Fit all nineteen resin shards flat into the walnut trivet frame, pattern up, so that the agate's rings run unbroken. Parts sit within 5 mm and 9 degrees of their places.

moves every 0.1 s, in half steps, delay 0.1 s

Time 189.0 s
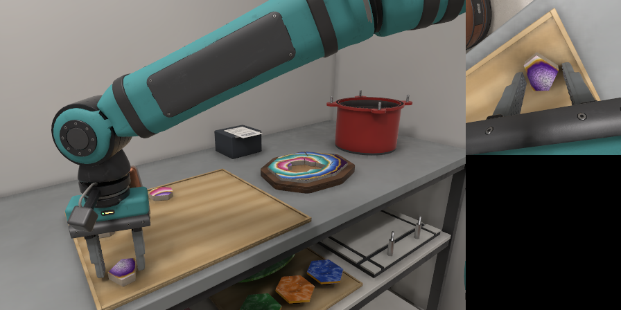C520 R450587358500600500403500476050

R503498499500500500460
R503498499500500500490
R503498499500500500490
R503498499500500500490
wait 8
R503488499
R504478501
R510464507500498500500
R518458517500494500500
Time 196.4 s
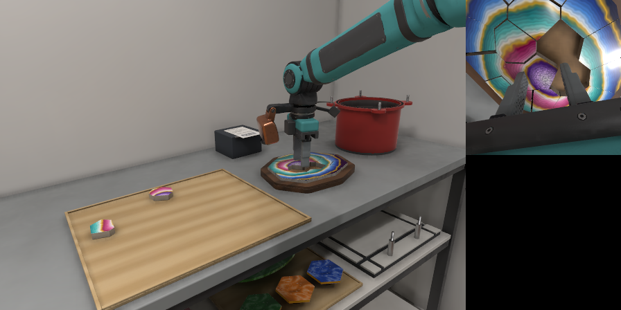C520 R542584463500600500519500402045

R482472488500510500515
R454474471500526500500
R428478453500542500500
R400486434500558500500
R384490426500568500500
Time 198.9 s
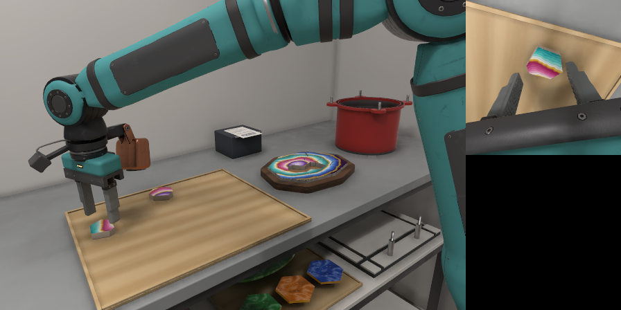C520 R430582391500600500414500550060

hold
R503500499
hold
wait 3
R503496502
hold
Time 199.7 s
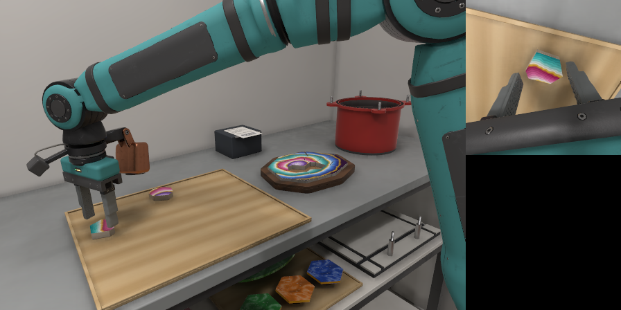C520 R429583391500600500414500551060

hold
hold
R503504499
R503512499
R503518499
R503516499
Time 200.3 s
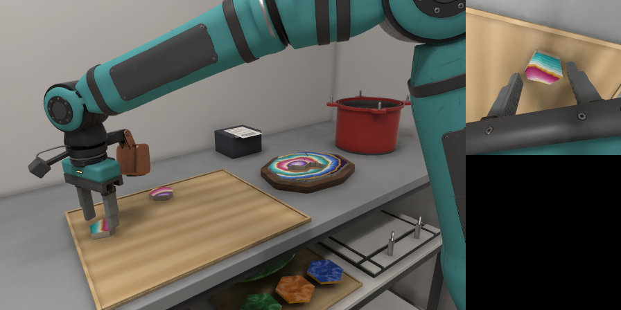C520 R429585392500600500414500551060

R503512499
hold
hold
R503498499
R503498499500500500460
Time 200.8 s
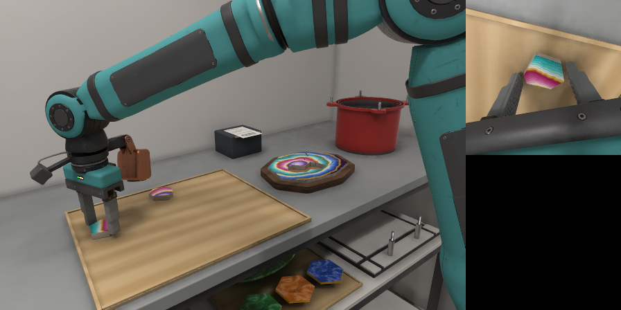C520 R429587392500600500414500551060

R503498499500500500460
R503496499500500500460
R503496499500500500490
R503496499500500500490
R502498501500500500490
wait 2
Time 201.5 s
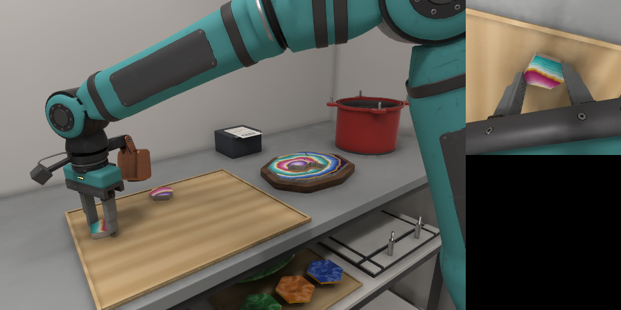C520 R429587392500600500414500551049

R503496499
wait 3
R503486499
R503476499
R509462504500496500500
R522458510500490500500
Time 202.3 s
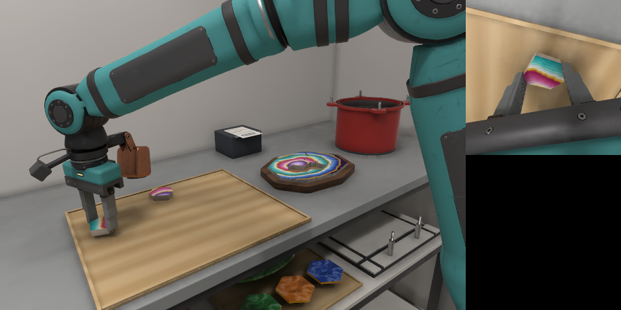C520 R429585392500600500414500551049

R552460526500476500500
R581468541500464500500
R612478559500450500500
R628484568500442500500
R636490573500438500500
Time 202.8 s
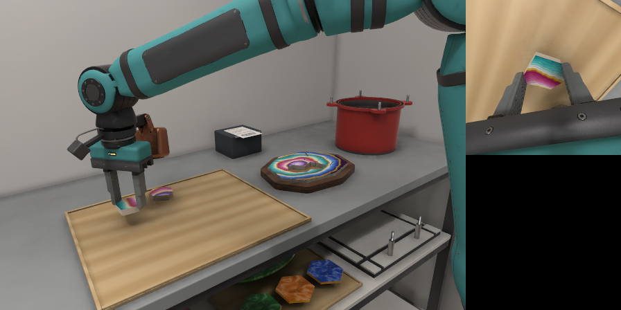C520 R445578400500600500404500528049

R639494573502436501500
R639496573503436499500
R641498574503436499500
R640498576501436498500
R640498576501434498500
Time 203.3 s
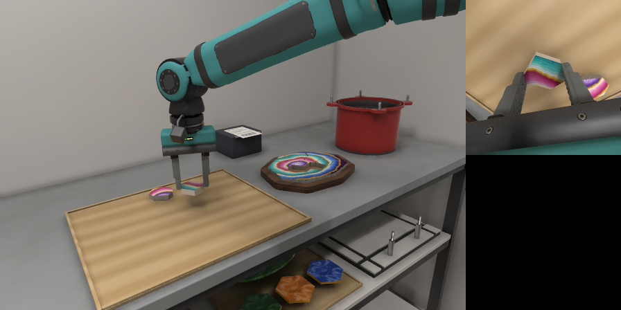C520 R476578417500600500402499478049

R639496573501434498500
R639496573503436499500
R639498573503436499500
R640498576501436498500
R640498576501436498500
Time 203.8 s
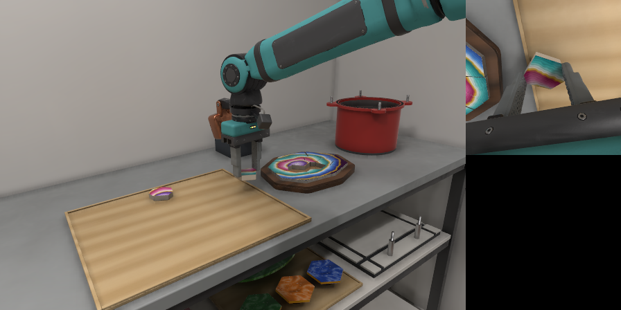C520 R506578434499600500426499433049

R640498576501436498500
R639500573501436498500
R637500572502436497500
R626504567502442497500
R609506560501450498500
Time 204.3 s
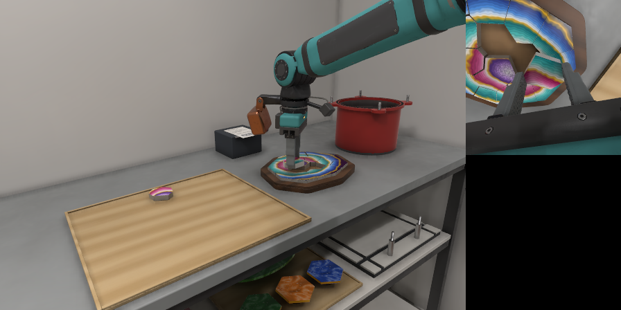C520 R537578451499600500467499405049

R577508543501464498500
R548508525501478498500
R522508510501490498500
R508506503
R500504500
